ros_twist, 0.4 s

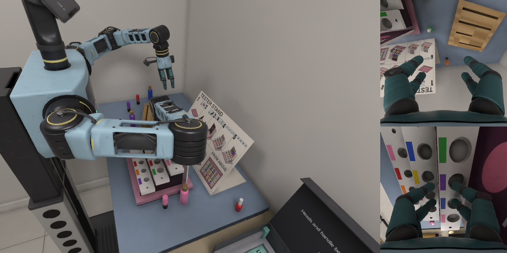R 351 -54 139, 4 0 -100, 100 1 4, 31, tips 18 -24 131, 19 23 131, -19 23 131, -19 -23 131. L 454 221 311, 15 -2 -99, 10 99 0, 74, tips 18 45 131, 19 -45 131, -19 -45 131, -19 46 131. Base. Camera 169 -678 767, 34 71 -61, 92 -38 7

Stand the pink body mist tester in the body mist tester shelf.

right_twist: {linear: {x: -0.049, y: -0.108, z: 0.060}, angular: {x: -0.01, y: 0.04, z: 0.29}}
right_gripper: {position: 0.031}
right_thumb: {thumb_x: 0.000, thumb_y: -0.003, thumb_z: 0.000}
right_index: {index_x: 0.000, index_y: 0.000, index_z: 0.000}
right_middle: {middle_x: 0.000, middle_y: 0.000, middle_z: 0.000}
right_ring: {ring_x: 0.000, ring_y: -0.004, ring_z: 0.000}
left_twist: {linear: {x: 0.000, y: 0.001, z: 0.000}, angular: {x: 0.00, y: 0.00, z: 0.00}}
left_gripper: {position: 0.074}
left_thumb: {thumb_x: 0.000, thumb_y: 0.000, thumb_z: 0.000}
left_index: {index_x: 0.000, index_y: 0.000, index_z: 0.000}
left_middle: {middle_x: 0.000, middle_y: 0.000, middle_z: 0.000}
left_ring: {ring_x: 0.000, ring_y: 0.000, ring_z: 0.000}
cmd_vel: {linear: {x: 0.000, y: 0.000}, angular: {z: 0.000}}
